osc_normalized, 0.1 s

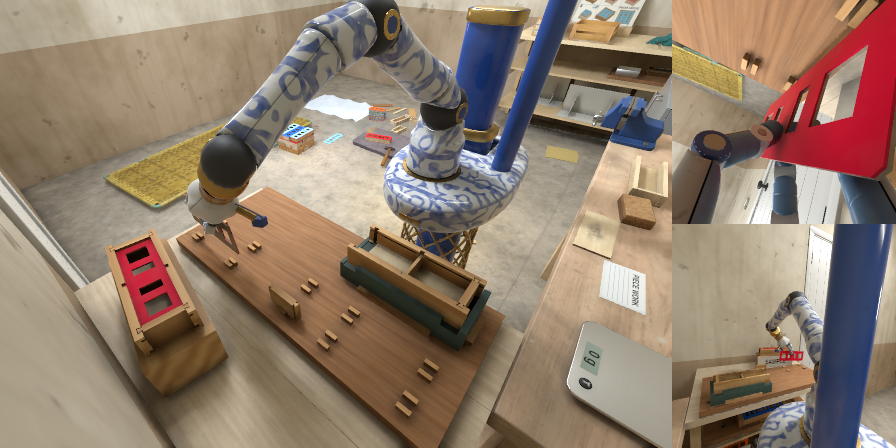R 616 -227 136, -4 -66 -75, 100 -6 1, 0, tips 0 -9 146, 5 3 146, -5 4 147. Base. Camera 824 308 544, -57 -50 -65, -65 76 -1

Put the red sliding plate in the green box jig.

[-0.050, 0.031, 0.030, 0.079, 0.005, -0.080, 0.57, 0.000, 0.000, 0.000, 0.000, 0.000, 0.000, 0.000, 0.000, 0.000, 0.000, 0.000, 0.000]
